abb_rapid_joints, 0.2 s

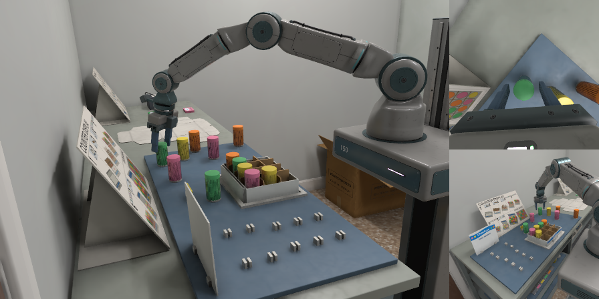R joints 35 64 -3 56 1 48 11, 645 -430 85, 15 -14 -98, -72 -69 -1, 62. Torso joints 613. Camera 827 777 467, -30 -90 -32, -94 34 -5
MoveAbsJ [34.6,64.0,-2.6,56.0,0.6,48.2,10.6], vmax, fine, tool0;
g_MoveTo 62.3;
Set_torso [612.5];

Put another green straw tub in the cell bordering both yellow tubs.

MoveAbsJ [34.4,63.9,-2.8,56.3,0.7,48.1,11.2], vmax, fine, tool0;
g_MoveTo 37.3;
